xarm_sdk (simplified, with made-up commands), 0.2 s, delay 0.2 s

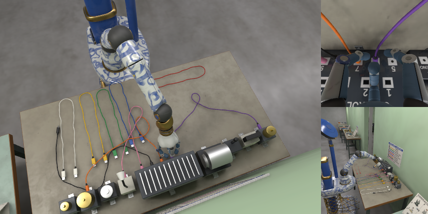R 696 97 46, 55 -1 -84, 42 87 27, 34, tips 0 -20 142, 30 17 147, 18 -11 95. Base. Camera 866 -42 1086, -37 16 -92, 34 94 2
arm.set_servo_cartesian([696.4, 97.0, 45.6, 162.2, 28.5, 145.2])
arm.set_gripper_position(204)
arm.move_thumb(0.0, -20.5, 141.8)
arm.move_index(29.5, 17.0, 146.8)
arm.move_middle(17.5, -10.6, 95.2)
base.move(0.0, 0.0, 0.0)

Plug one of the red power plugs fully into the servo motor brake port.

arm.set_servo_cartesian([669.2, 97.3, 80.9, 162.2, 28.5, 145.2])
arm.move_thumb(0.0, -20.5, 141.0)
arm.move_index(29.4, 16.8, 146.9)
arm.move_middle(17.9, -10.8, 95.7)
